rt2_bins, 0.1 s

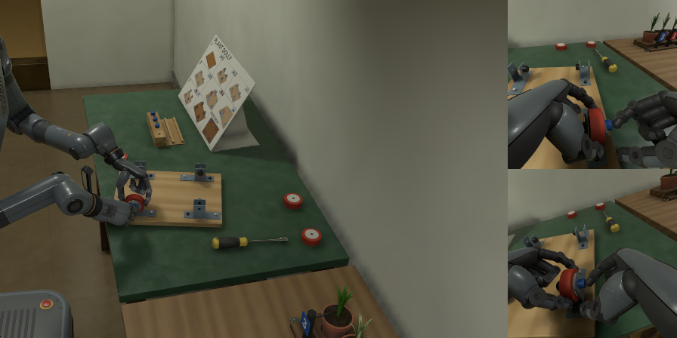R 440 -100 866, 19 70 -69, 90 -40 -15, 14, tips 17 25 124, 25 68 125, 6 44 75, -13 40 67. L 473 -58 865, -5 -61 -79, -100 1 6, 32, tips 9 -13 123, 26 -79 124, 6 -45 63, -14 -43 56. Base. Camera 427 -1487 2022, 22 78 -58, 97 -21 9

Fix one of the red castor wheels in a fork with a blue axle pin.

0 128 130 128 128 128 128 219 128 128 128 128 128 128 128 128 128 128 128 128 128 128 128 128 128 128 209 128 128 128 128 128 128 128 128 128 128 128 128 128 128 128
